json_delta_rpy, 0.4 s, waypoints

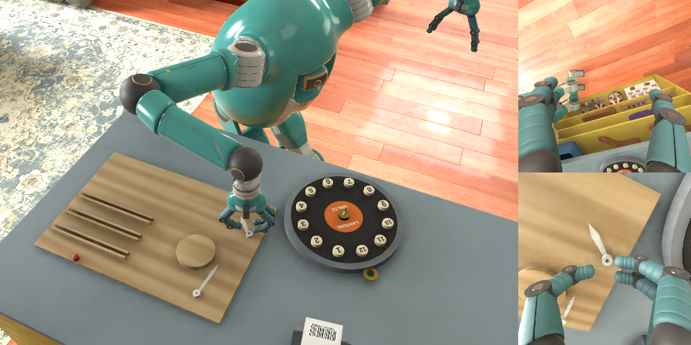R 382 -494 40, 0 0 -100, 69 72 0, 25, tips 0 -21 130, 12 21 131, -12 20 130. L 370 382 185, 0 0 -100, 100 -2 0, 126, tips 0 75 145, 12 -74 147, -12 -74 146. Base. Camera 870 -916 986, -48 45 -75, 69 73 0

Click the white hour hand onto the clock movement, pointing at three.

{"right": {"position": {"x": 3.9, "y": -0.2, "z": -28.9}, "rotation": {"roll": 0.0, "pitch": -0.2, "yaw": 0.0}, "grip": 0.20, "thumb": {"thumb_x": 0.0, "thumb_y": 0.1, "thumb_z": 0.1}, "index": {"index_x": 0.0, "index_y": 0.3, "index_z": 0.1}, "middle": {"middle_x": 0.0, "middle_y": 0.4, "middle_z": 0.0}}, "left": {"position": {"x": -0.1, "y": 0.1, "z": 0.2}, "index": {"index_x": 0.0, "index_y": 0.7, "index_z": -0.4}, "middle": {"middle_x": 0.0, "middle_y": -0.1, "middle_z": -0.1}}, "base": {"forward": 0.0, "left": -0.1, "turn_left": 0.0}}
